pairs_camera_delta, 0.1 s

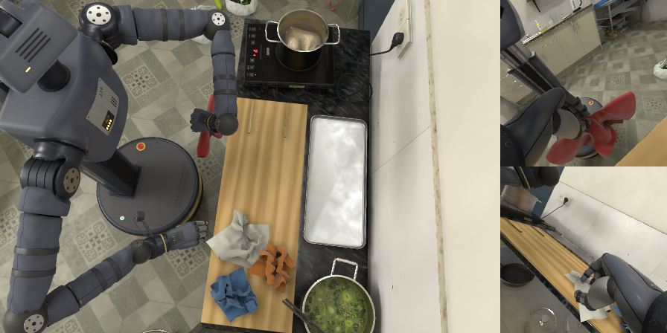R -160 198 1166, 46 -1 89, 82 -38 -43, 9, tips 15 30 124, 15 64 125, 7 44 74, -10 40 66, -21 39 59. L -161 -167 1274, 2 7 100, 94 34 -4, 0, tips 16 -41 122, 21 -56 125, 4 -56 124, -13 -52 122, -28 -54 109. Base. Camera 2007, 1 -31 -95

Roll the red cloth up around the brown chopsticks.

R: thumb thumb_x=+0 thumb_y=-1 thumb_z=+0 index index_x=+0 index_y=+0 index_z=+0 middle middle_x=+0 middle_y=+0 middle_z=-1 ring ring_x=+0 ring_y=+0 ring_z=+0 little little_x=+0 little_y=+0 little_z=+0 | L: position x=+0 y=+0 z=+0 grip=+1 thumb thumb_x=+0 thumb_y=-5 thumb_z=-2 index index_x=+0 index_y=+4 index_z=-2 middle middle_x=+0 middle_y=+1 middle_z=-1 ring ring_x=+0 ring_y=+0 ring_z=+0 little little_x=+0 little_y=+0 little_z=+0 | base forward=+0 left=+0 turn_left=+0.0
